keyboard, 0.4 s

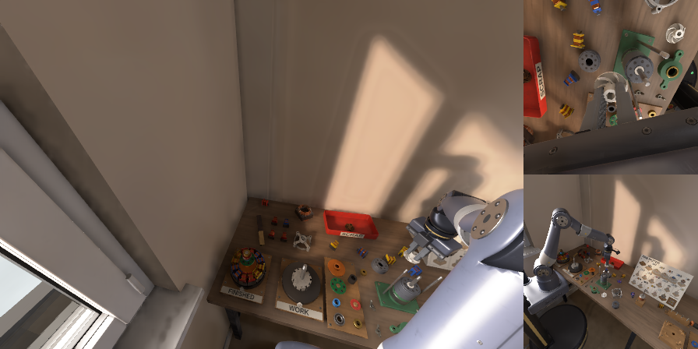R 509 553 315, 0 100 1, 28 1 -96, 15. Base. Camera 764, 0 59 81, 100 0 0

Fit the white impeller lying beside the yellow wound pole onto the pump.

> a3 r1 s47 x15
